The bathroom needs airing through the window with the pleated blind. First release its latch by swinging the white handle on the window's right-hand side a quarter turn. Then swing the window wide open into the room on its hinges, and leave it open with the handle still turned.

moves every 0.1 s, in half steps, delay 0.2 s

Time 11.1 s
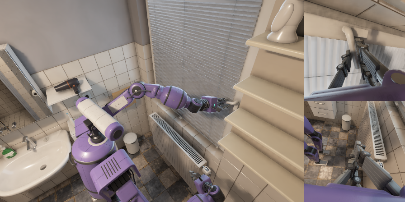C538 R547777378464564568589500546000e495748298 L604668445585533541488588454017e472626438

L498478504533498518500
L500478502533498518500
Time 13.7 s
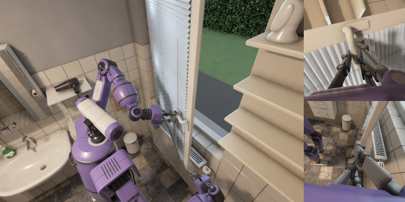C538 R547777378464564568589500546000e495748298 L523662416592534519467594494017e426599466

L492498503e503506508
hold
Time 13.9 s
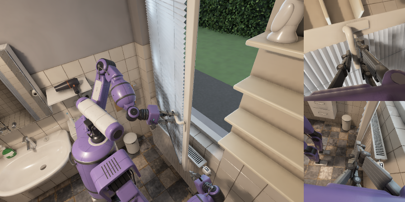C538 R547777378465564568589500546000e495748298 L520662416592534518466594495017e424599467

hold
hold
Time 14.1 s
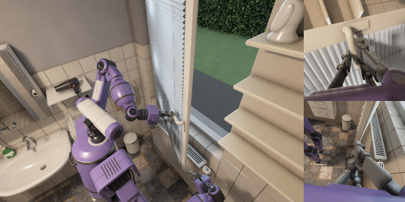C538 R547777378465564568589500546000e495748298 L520662416592534518466594495017e425600468

hold
hold
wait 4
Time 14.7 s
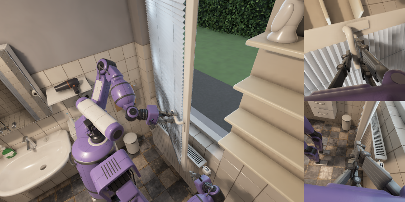C538 R547777378464564568589500546000e495748298 L520662416592534518466594495017e425600468

hold
hold
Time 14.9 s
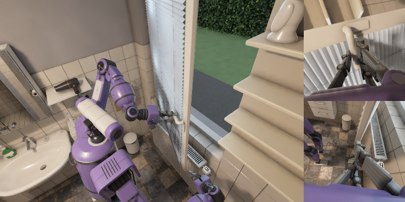C538 R547777378464564568589500546000e495748298 L520662416592534518466594495017e425600468

hold
hold
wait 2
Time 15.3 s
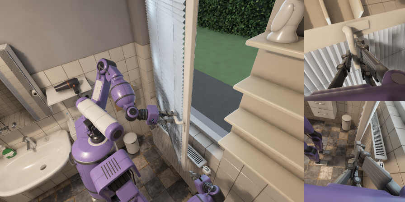C538 R547777378464564568589500546000e495748298 L520662416592534518466594495017e425600468

hold
hold
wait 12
